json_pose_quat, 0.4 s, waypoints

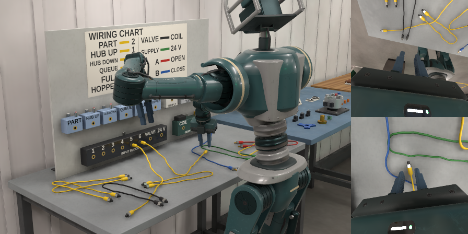R 422 -164 49, 9 -24 -97, -93 -36 0, 28. L 296 310 278, -26 0 -97, 0 -100 0, 27. Base. Camera -877 1416 723, 66 -70 -26, -73 -68 -1
{"right": {"position": [0.422, -0.164, 0.049], "rotation": [0.073, 0.818, -0.560, 0.108], "gripper": 0.028}, "left": {"position": [0.296, 0.310, 0.278], "rotation": [0.001, -0.991, 0.002, 0.131], "gripper": 0.027}, "base": [0.000, 0.000, 0.000]}

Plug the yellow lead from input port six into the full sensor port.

{"right": {"position": [0.422, -0.163, 0.012], "rotation": [0.077, 0.816, -0.563, 0.108]}, "left": {"position": [0.297, 0.310, 0.278]}}
